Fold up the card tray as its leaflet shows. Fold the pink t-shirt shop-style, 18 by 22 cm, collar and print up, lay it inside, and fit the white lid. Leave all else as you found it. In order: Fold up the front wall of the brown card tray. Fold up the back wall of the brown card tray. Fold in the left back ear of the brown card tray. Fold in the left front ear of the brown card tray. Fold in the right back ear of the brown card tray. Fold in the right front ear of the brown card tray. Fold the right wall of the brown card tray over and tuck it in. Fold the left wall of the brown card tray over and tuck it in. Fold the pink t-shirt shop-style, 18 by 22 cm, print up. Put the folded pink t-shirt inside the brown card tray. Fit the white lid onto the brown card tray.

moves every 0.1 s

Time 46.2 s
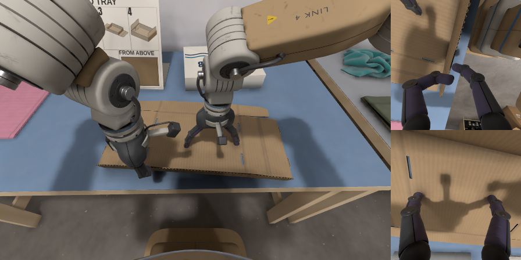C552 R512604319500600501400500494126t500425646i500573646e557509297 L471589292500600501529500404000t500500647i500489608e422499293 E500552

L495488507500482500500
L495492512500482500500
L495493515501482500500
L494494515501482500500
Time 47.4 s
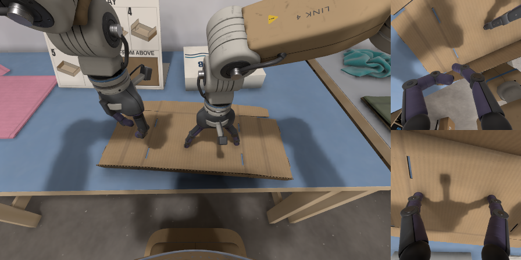C552 R512604319499600501400499494126t500425646i500573647e557509297 L465581312501600503589501455000t500500647i500489608e416496290 E500552

Ri500494502 L500499512501482500500e505498500
L500499512501482499500e505496498
L501499512502482499500e504499500
L501499511502482499500e504503503
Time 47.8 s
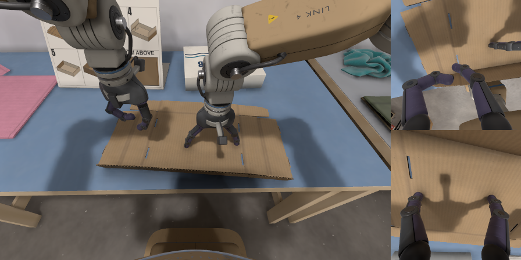C552 R512604319499600501400499494126t500425646i500573647e557509297 L465581318500600505598500482000t500500647i500489608e418495290 E500552

Ri500494502 L501500511501482499500e504504504
L500500512501482499500
L500500512501482499500
Rt500507503i500495502 L501499512501482499500
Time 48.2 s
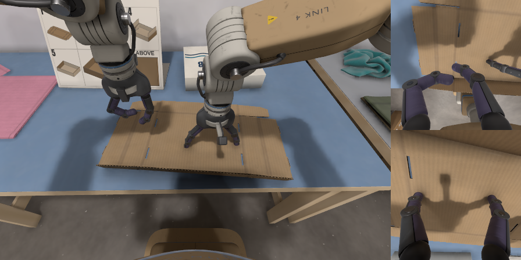C552 R512604319499600501400500494126t500425646i500574647e557509297 L465582323501600505600499509000t500500647i500489608e420497291 E500552

L501499512502482499500
L501500511502482499500
L501500511501483499500e507502502
Ri500495501 L501499512501483499500e509499500
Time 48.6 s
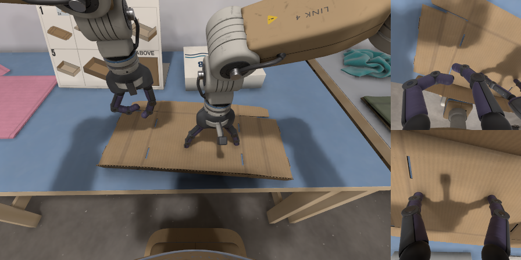C552 R512604318500600501400500494126t500425646i500574647e557509297 L465582329500600507594497535000t500500647i500489608e422498292 E500552

L501499512501482499500e508500501
Rt500506502 L501499512501482499500
Ri500495502 L501500512501482499500
L502501511502482499500
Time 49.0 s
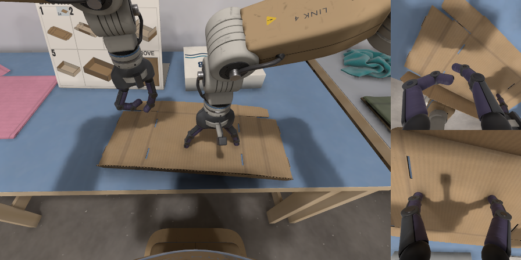C552 R512604318500600501400500494126t500425646i500574646e557509297 L465583334500600508581495559000t500500647i500489608e425499293 E500552

L502501513502482498500
L502502514501482498500
L502504514501482498500
Ri500495503 L503505514502482498500
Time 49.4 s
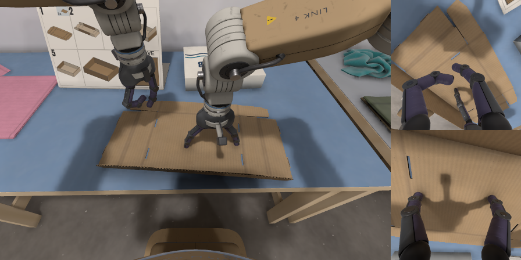C552 R512604318500600501400500494126t500425646i500574646e557509297 L466585341500600509561493579000t500500647i500489608e429503295 E500552

L503505515502482498500
L503505515502482498500
L503505515502482498500
L502505515502483498500
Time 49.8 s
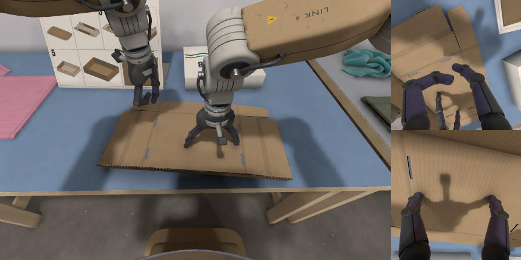C552 R512604318499600501400500494126t500425646i500574647e557509297 L468587348500599511538490592000t500500647i500489608e433507297 E500552

L502505515502482498500
L502505515502482498500
L503505515502483498500
L503505514501483498500
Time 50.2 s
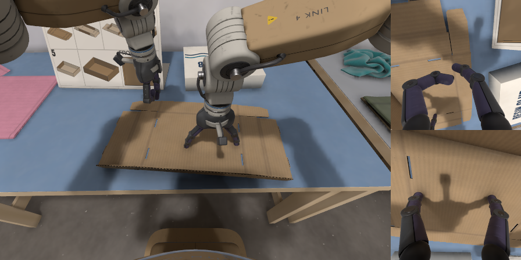C552 R512604318499600501400500494126t500425646i500574647e557509297 L468590355500599513512487599000t500500647i500489608e440513299 E500552

Ri500495501 L502504512501486498500
L502502508502490499500
hold
L500499499501498500500
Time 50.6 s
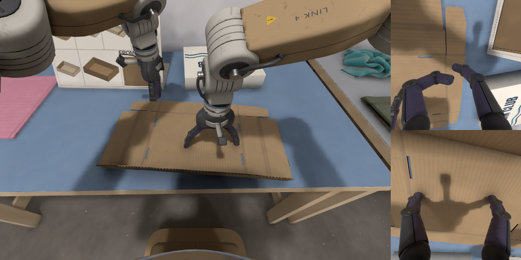C552 R512604318500600501400500494126t500425646i500574646e557509296 L469591358500599514499486599000t500500647i500489608e447517299 E500552

hold
Ri500495502
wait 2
L499499497
hold
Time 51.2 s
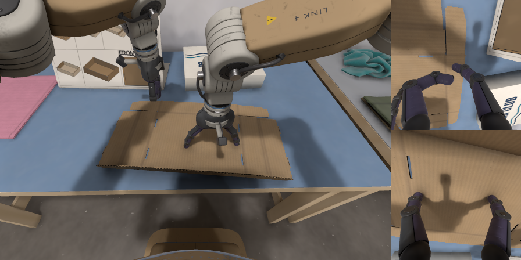C552 R512604318500600501400500494126t500425646i500574646e557509296 L469591358500599514499486599000t500500647i500489608e446517299 E500552

Ri500495503 L499499497
hold
hold
hold
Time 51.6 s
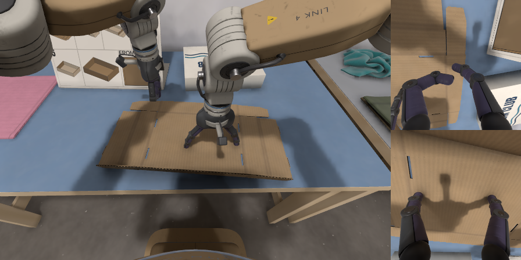C552 R512604318499600501400500494126t500425646i500574647e557509297 L469591358500599514499486599000t500500647i500489608e446516299 E500552

R500503497
R500499497
R497495497499500499500t500505502 L499499497
R494493497500502499500i500496501
R490493496500504500500t500499500i500499500
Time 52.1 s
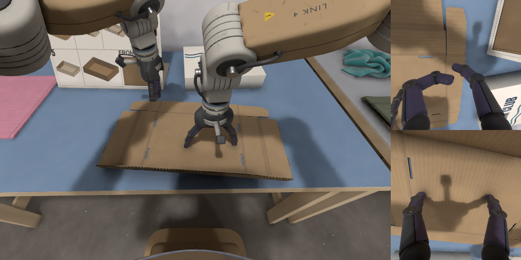C552 R510602318501600500400501495123t500430648i500570649e555509296 L469591358500599514499486599000t500500647i500489608e445516299 E500552

R487495494499505500500t500496498i500503498
R485497494499506500500i500504498
R484498493500506500500
R487498494500505500500i500502499
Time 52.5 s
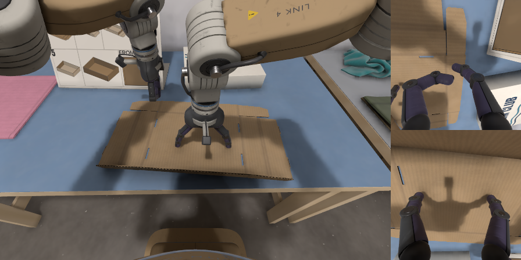C552 R504601316501600499400501504126t500426646i500573647e550509295 L469591358500599514499486599000t500500647i500489608e445516299 E500552

R491498496500503500500
R495499497i500501500
R499499498
hold
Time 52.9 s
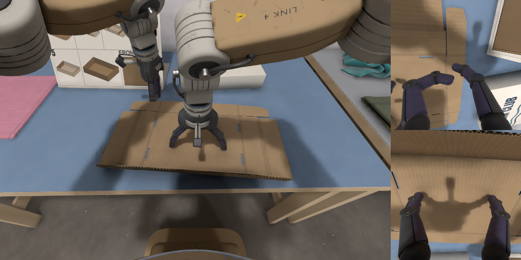C552 R501601315501600499400501506126t500426646i500574647e548510294 L469591358500599514499486599000t500500647i500489608e446516299 E500552

hold
B499500500
R500499499500501500500 B491500500
B481500500
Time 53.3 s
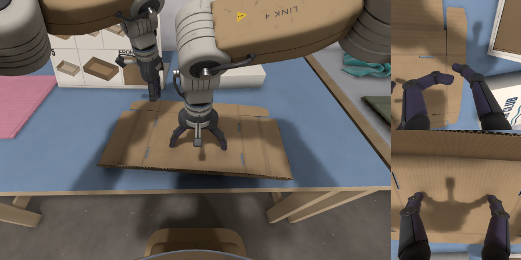C552 R501601314501600499400501507126t500426646i500574647e548510293 L469592358500599514499486599000t500500647i500489608e445516297 E500552

B476500500
R501498497 B481500500
hold
hold
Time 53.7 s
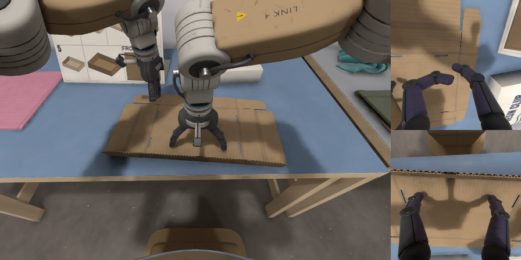C552 R501601315501600499400501507126t500426646i500574647e548510296 L469591359500599514499486599000t500500647i500489608e446517300 E500552

hold
hold
hold
hold
